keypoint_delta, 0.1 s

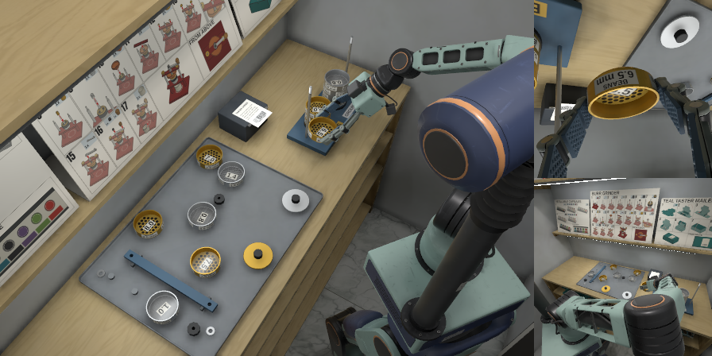R 160 1078 964, -65 76 -7, 9 -1 -100, 79. Base. Camera 1252, 0 81 59, 100 0 0

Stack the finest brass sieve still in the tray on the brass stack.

R538499534504502495500502509 B500500500
